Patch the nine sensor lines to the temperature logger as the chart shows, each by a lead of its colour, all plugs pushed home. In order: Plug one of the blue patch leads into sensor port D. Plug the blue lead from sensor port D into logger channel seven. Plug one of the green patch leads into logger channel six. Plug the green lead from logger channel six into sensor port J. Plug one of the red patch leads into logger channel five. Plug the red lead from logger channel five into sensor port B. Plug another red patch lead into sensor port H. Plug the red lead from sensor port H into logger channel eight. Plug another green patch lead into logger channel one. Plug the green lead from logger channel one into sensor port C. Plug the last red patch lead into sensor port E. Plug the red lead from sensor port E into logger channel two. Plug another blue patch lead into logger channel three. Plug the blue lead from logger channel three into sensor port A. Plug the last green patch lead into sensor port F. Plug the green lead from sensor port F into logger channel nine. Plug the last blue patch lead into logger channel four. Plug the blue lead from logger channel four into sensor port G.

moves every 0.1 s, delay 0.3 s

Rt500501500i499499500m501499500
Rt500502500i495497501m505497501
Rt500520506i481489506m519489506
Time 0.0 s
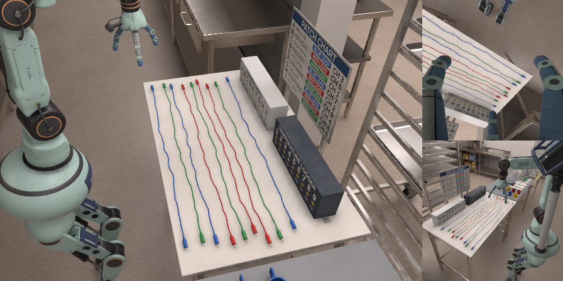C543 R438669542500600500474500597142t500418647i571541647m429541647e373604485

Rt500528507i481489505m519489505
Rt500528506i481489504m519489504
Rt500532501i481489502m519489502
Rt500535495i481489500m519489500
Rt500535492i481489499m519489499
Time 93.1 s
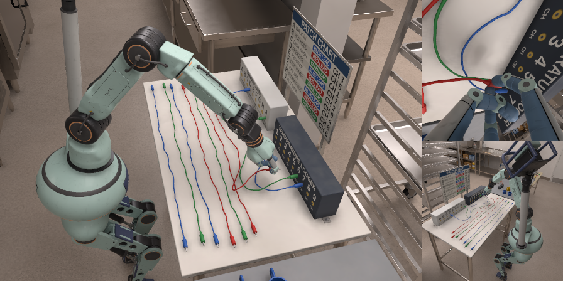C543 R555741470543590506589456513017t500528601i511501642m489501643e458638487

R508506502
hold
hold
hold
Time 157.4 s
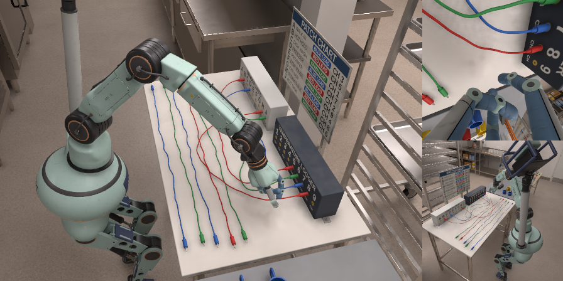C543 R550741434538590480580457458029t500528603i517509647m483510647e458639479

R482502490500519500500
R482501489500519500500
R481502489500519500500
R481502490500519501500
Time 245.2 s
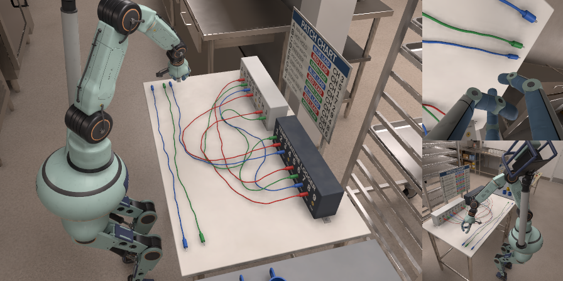C543 R464743609497591541492459591028t500528603i517509646m483509647e433629527

R492522515500493500500
R497518508500495500500
R500509503
R500503500
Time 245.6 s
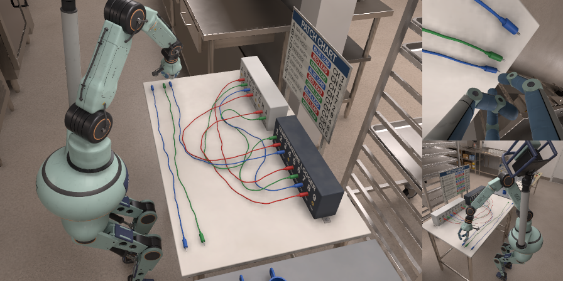C543 R456751621490591540478459588028t500528603i517509646m483509647e436635537

hold
hold
R501502497
R501504495501499500500
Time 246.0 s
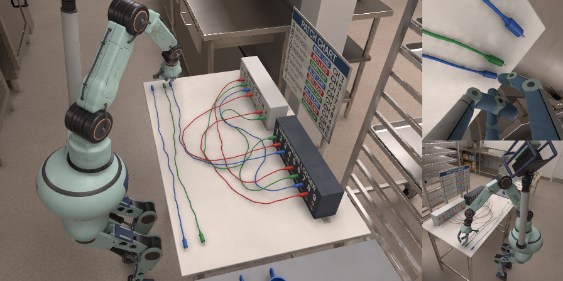C543 R456754621489591540476458588028t500528603i517509646m483509647e436636539

R501504495
R501504495500499500500
hold
hold
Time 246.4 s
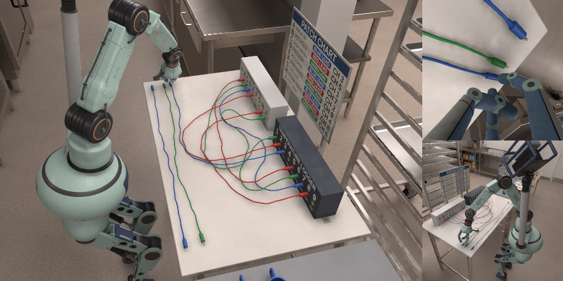C543 R456755620489591541476458587028t500528603i517509646m483509647e437636538

hold
hold
R500501500
R500504500
R500506500
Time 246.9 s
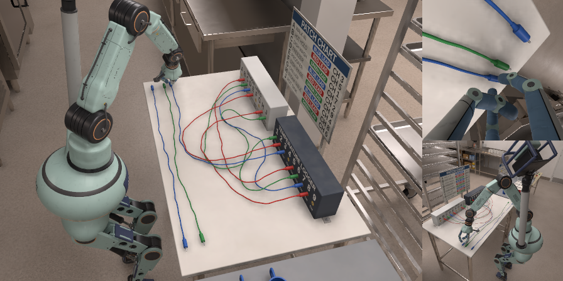C543 R456755619488591541475458587028t500528603i517509646m483509647e437636538

R500505500
R500505500
R500505500
R500504500
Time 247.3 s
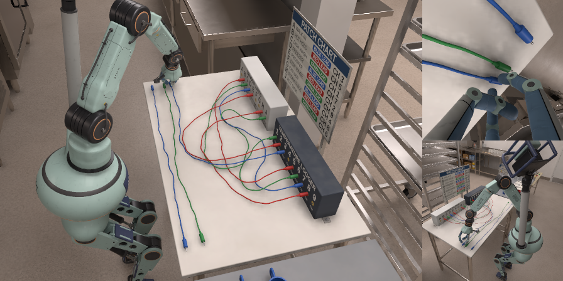C543 R456757619488591541475458587028t500528603i517509646m483509647e438637539

hold
R500502500
R500503500
hold
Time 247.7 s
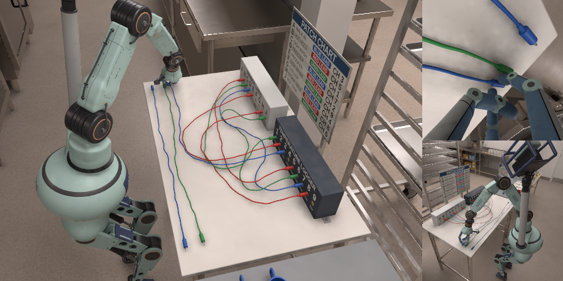C543 R456759619488591541475458587028t500528603i517509646m483509647e438638540

R500500500m500501500
Rm499500499
hold
hold
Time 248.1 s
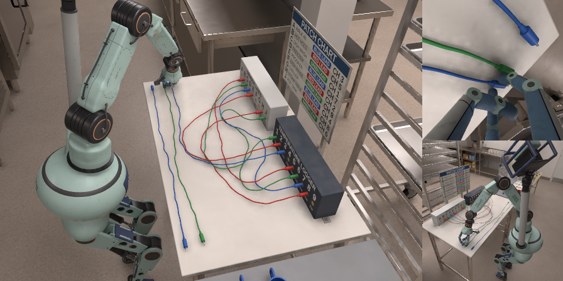C543 R456759619488591541475458587028t500528603i517509646m484510647e439638540

Rm500500501
Rm500500501
hold
R500499500
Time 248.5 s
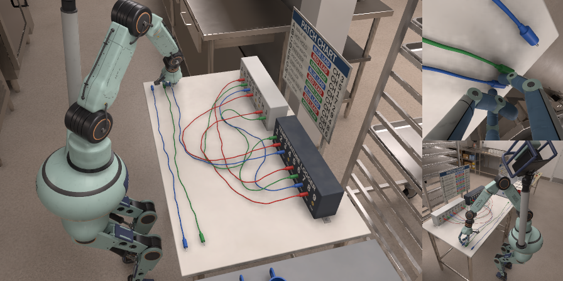C543 R456759619488591541475458587029t500528603i517509646m483510647e439638540

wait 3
Ri489495498m511494497
Ri484491491m516491491
Ri484491491m516491491
Ri484492490m516492490
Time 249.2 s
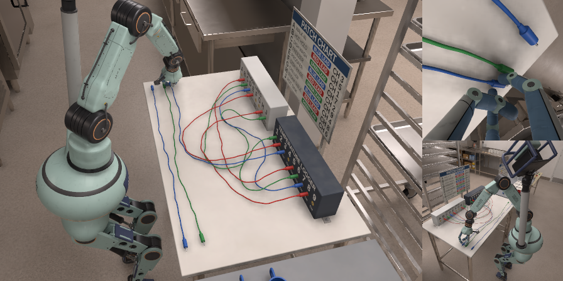C543 R456759619488591541475458587026t500528603i516509646m485509646e438638540

Ri482495489m518495489
Ri481498489m518498489
Rm518499490
hold
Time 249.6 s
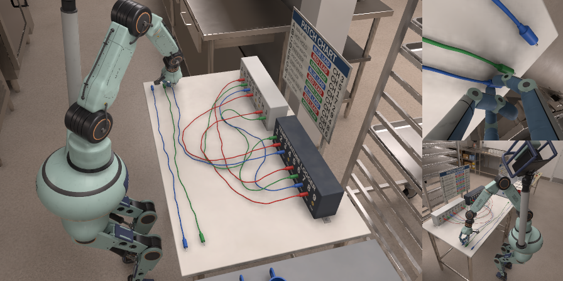C543 R456759619488591541475458587017t500528603i511501643m489501643e438638540

Rt500500498
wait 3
R500490500500502500500
R501480500500505500500
R507477499500510500500
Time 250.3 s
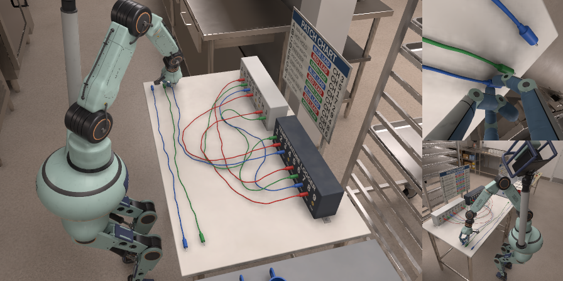C543 R456759619488591541475458587017t500528601i511502643m489501643e438638540

R514479500500514500500
R521485502500516500500
R525493502500518500500
R527496501500519500500
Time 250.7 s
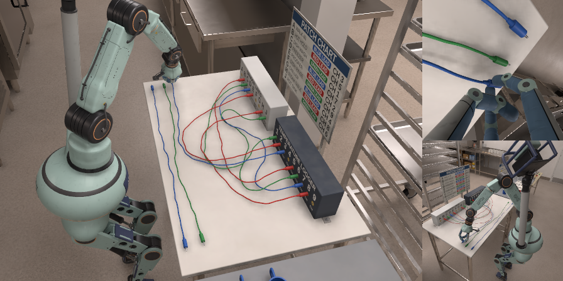C543 R459751619493591542485458589017t500528601i511502643m489501643e436634535

R527496501501519500500
R527496501501519500500
R527496502500519500500
R527496502500519500500
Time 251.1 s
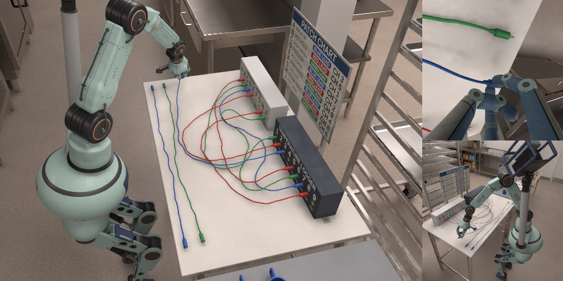C543 R470748619504591542510458590017t500528601i511502643m489501643e437634535

R526496502500518499500
R526495502500519499500
R527495502500519500500
R528496502500519500500
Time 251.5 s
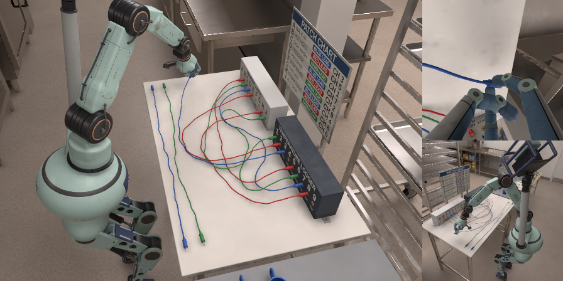C543 R482746620516590540536457583017t500528601i511502643m489501643e438636536

R527496502500519499500
R527496502500519499500
R526496502500519500500
R527495502500519500500
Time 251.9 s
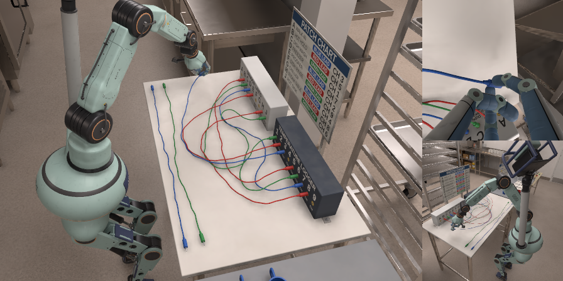C543 R495744621527590533558457570017t500528601i511502643m489501643e441639539

R527496502500519499500
R527497502500519499500
R528498502500518500500
R530504504500516500500
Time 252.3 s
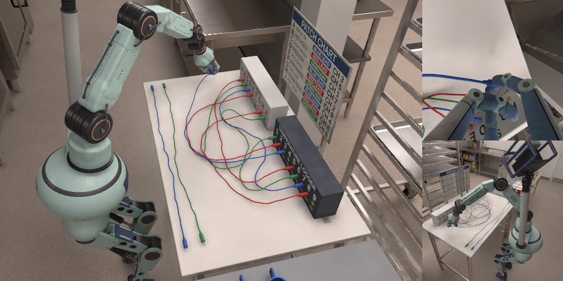C543 R507742621535591524575457551017t500528601i511502643m489501643e444643543

R530510506501514499500
R524512506500510499500
R517511504500506499500
R508506502
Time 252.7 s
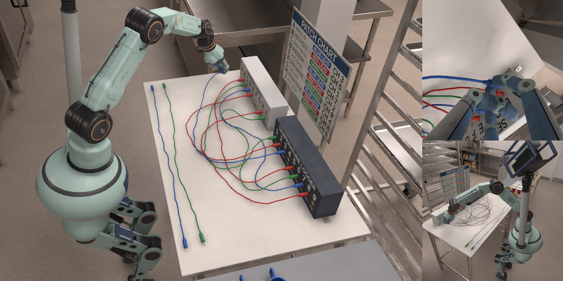C543 R520743622540591514586458529017t500528601i511502643m489501643e450653549

R502502500
hold
hold
R505503501
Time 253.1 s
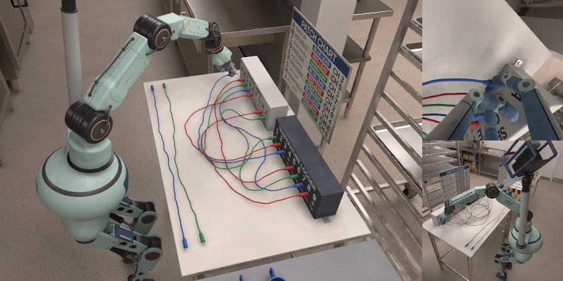C543 R526747624542590511587457522017t500528601i511502643m489501643e452658552

R509505502
R509505503
R508502502
R507501501
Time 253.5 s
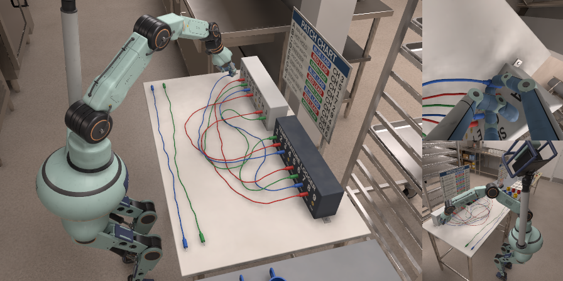C543 R528747624542590511587457523017t500528601i511502643m489501643e453659552

R506500501
R506500502
R506500502
R506499502
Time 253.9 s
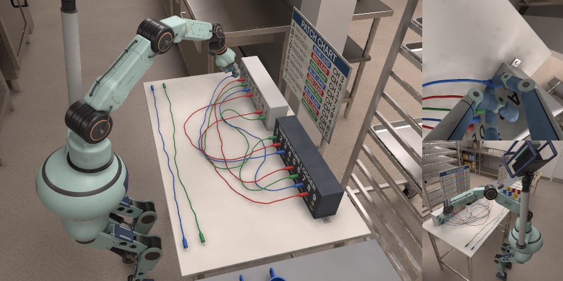C543 R531748625542590511587457523017t500528601i511502643m489501643e455662553

R507500501
hold
hold
R500500500
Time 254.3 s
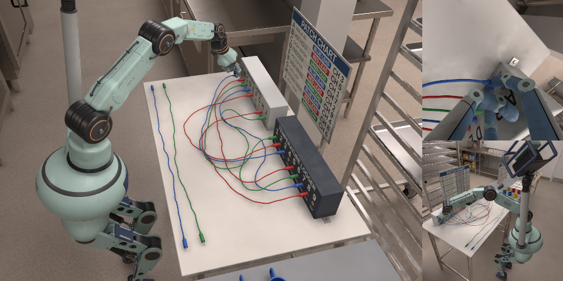C543 R533748625542590511587457523017t500528601i510500642m489499642e456664554

R499500500
R499500500
hold
hold
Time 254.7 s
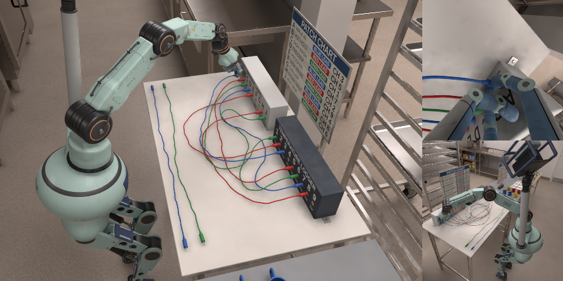C543 R533748625542590511587457523017t500528601i511500642m489499642e456664554

hold
Rt500500499i508504499m492504499
hold
Ri508504499m492504499
Rt500500501i509506501m491507501
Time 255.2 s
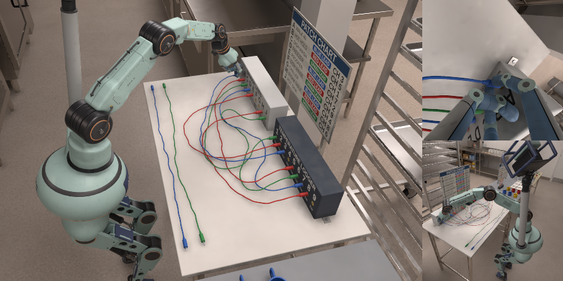C543 R533748625542590511587457523018t500528601i511501642m489500642e456664554

Rt500500502i503505504m498505504
Rt500500502i498503503m502504503
Ri495501503m505502503
Ri497500502m503501502
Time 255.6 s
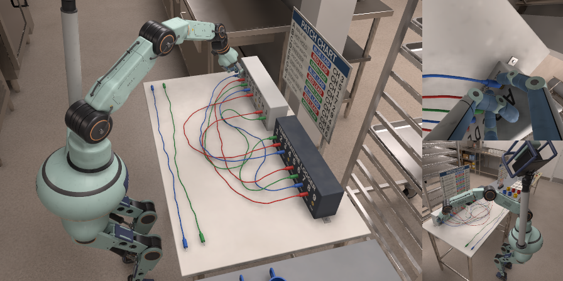C543 R533748625542590511587457523032t500528601i520508642m479507642e456664554

hold
hold
R494501498499501501500
R489502496m501500500
R489502496
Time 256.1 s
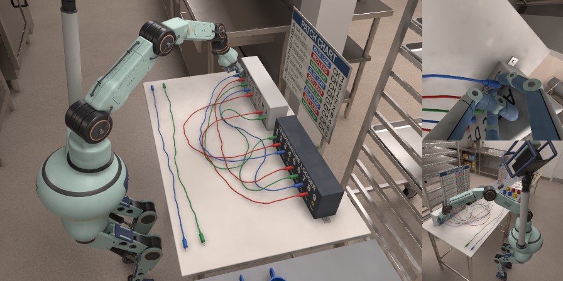C543 R533748625542590511587457523029t500528602i517509646m483509646e456664554

R491502497
R495501499500501501500
hold
hold
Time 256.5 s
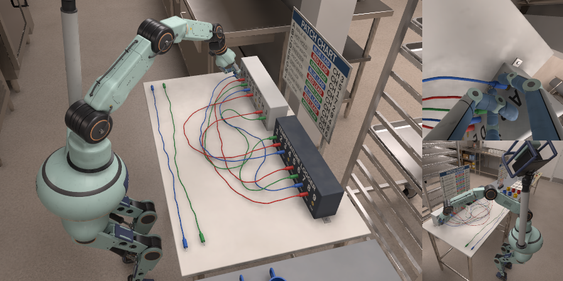C543 R529749624541591510588457522028t500528602i517509646m483509646e454661553

hold
Ri492496501m508496501
hold
Ri492496500m508495500
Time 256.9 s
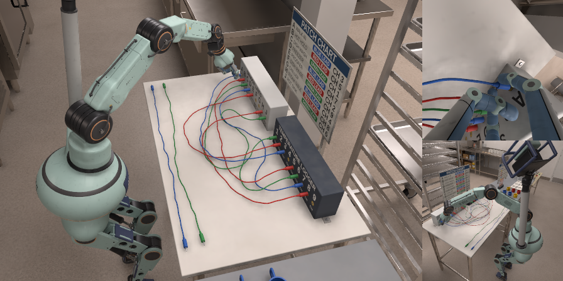C543 R528749624541591510588458521028t500528602i517509646m484509646e454661553

Ri493497499m506496499
Ri489495497m509495497
Ri489496497m512496496
Ri487496496m514495494
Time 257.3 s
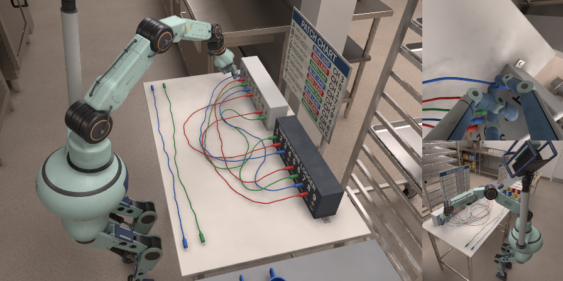C543 R528749624541591510588458521018t500528602i511505647m490505648e454661553

Rt500500499i486497494m515496493
Rt500500498i484498492m516497491
Ri485500492m515499492
hold
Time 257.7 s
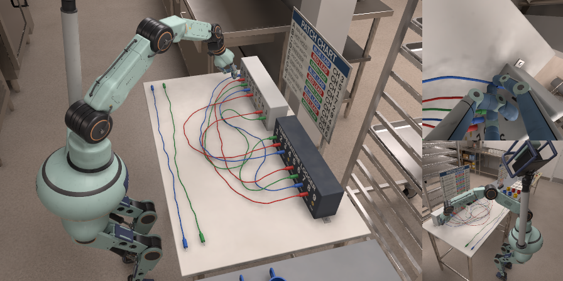C543 R528749624541591510588458521015t500528602i509503649m491503648e454661553

hold
R501499500
R502498501
R504498501
R506498502
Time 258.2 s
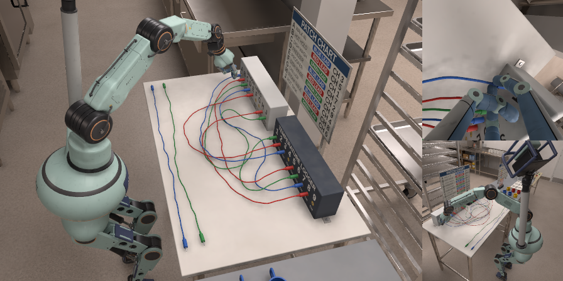C543 R528749624541591510588458521015t500528600i509504648m491504648e454661553

R508498502
R509498502
R509499502500500499500i497506500m503506500
R509500501i496511500m505512500
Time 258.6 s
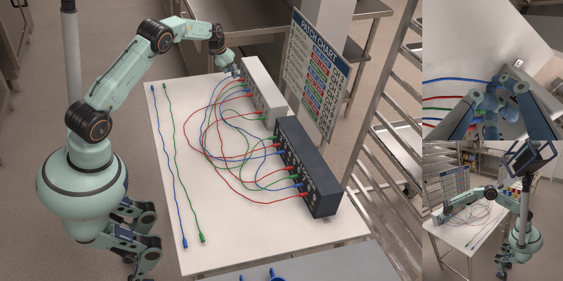C543 R530748624540591509588459522014t500528600i509500647m491500646e454662554

R508500501i496514500m504514501
Ri496515501m504515502
Rt500500501i496514501m504514501
Rt500500502i495514502m505514502
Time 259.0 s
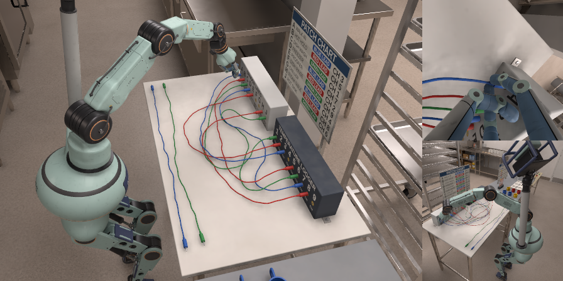C543 R531748625541591509588458522015t500528600i509500646m491500646e455664554

Ri508504499m492505500
Ri508504499m492504499
Ri508504499m492504499
Rt500500498i508504499m492505499
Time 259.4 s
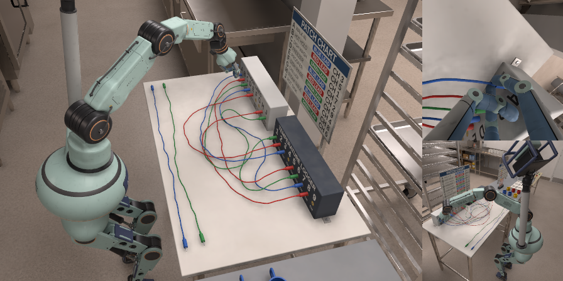C543 R531748625540591509588459522016t500528602i510502646m490501646e455664554

Ri504504501m497504501
Ri501504501m500504501
Ri498503502
hold
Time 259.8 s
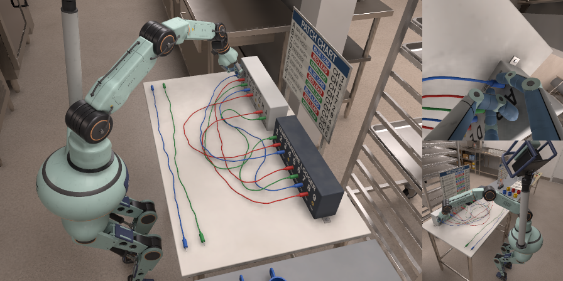C543 R533748625541591509588458521030t500528601i519507645m481507645e456664554

Rt500500501m501500500
Ri499500500
Rt500500502i499500500
hold
hold
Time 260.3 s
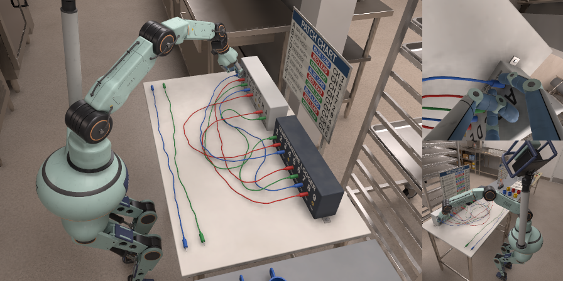C543 R533748625541591509588458522029t500528602i517510647m483509646e455664554

R494492498500498500500
R488484497500495500500
R479480495500492500500
R472482494500488500500
R468489494500484500500
R466498494500482501500
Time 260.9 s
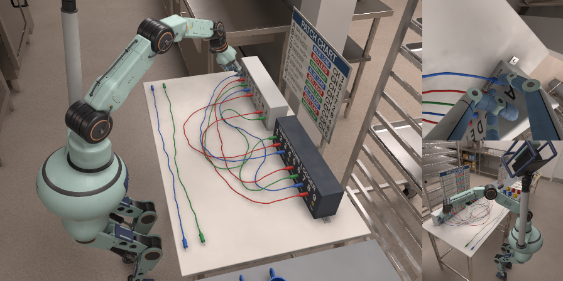C543 R529744624541591512587458526029t500528602i517510647m483509646e452657551

R465502494500482501500
R465502494500481501500
R465501494499481501500
R465501495500481500500
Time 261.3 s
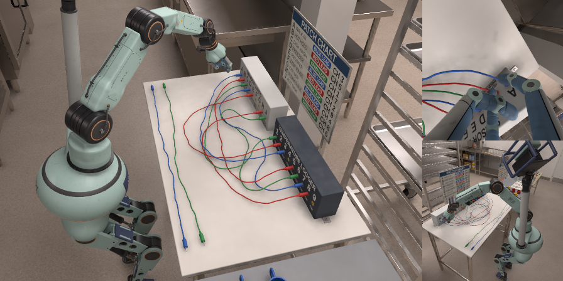C543 R514740622537590521578457546029t500528602i517510647m483509646e445644543

R466502495500481500500
R467502494500482501500
R466502494500481501500
R465502495500481501500
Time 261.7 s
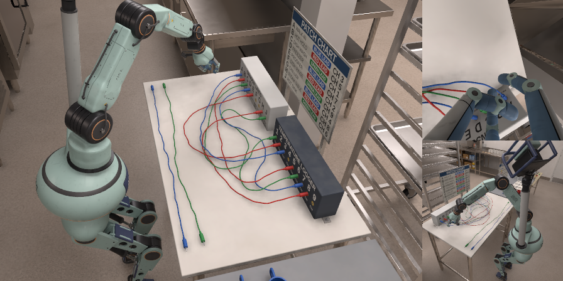C543 R499741620530590531561457566029t500528602i517510647m483509646e440637537

R466502495499482501500
R466502495499482500500
R466502495500481500500
R465501494500481501500
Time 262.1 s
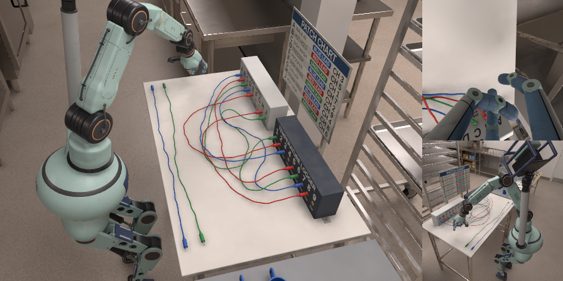C543 R483742617519591538540458581029t500528602i517510647m483509646e436632532

R466502495500481501500
R467502496500481501500
R466503495500481501500
R468504496500482500500
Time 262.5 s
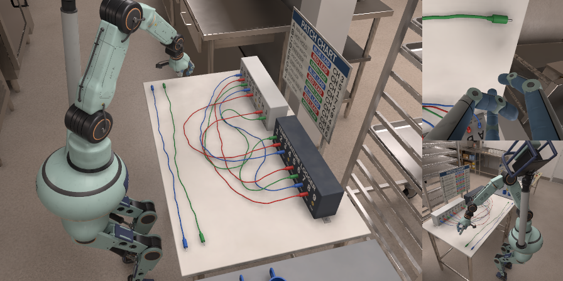C543 R468742615508591541516458589029t500528602i517510647m483509646e432629529

R474513500500483500500
R481523504500486501500
R490524506500491501500
R497519505500494500500
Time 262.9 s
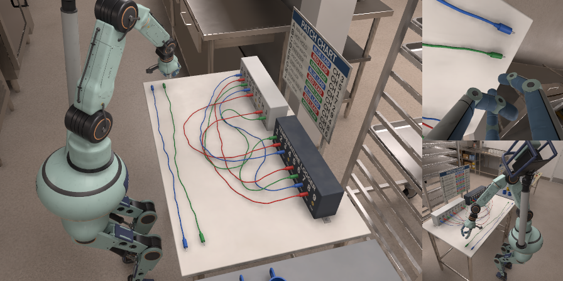C543 R453744613496591542490458590029t500528602i517510647m483509646e430629529

R500510502
hold
R500500500
hold
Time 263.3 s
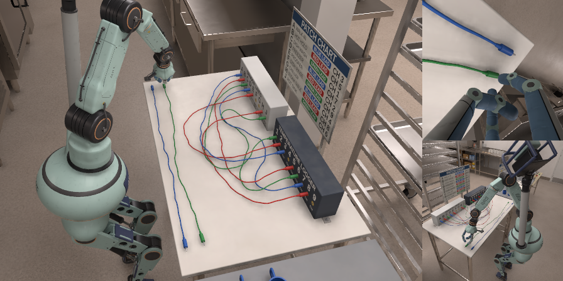C543 R449753615490591541479458588029t500528602i517510647m483509646e433632535

hold
R500502500
R500505500
R500506500
R500505500499500500500
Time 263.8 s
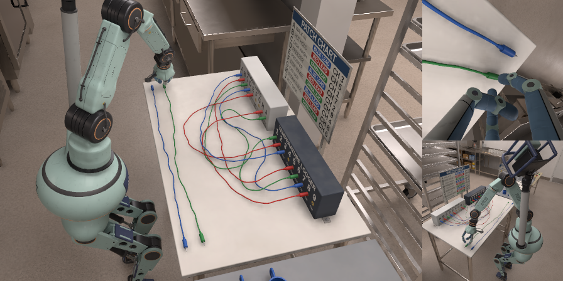C543 R449754616490591541479458588029t500528602i517510647m483509646e433633535

R499505500
R499506500
R500506500
R501505500
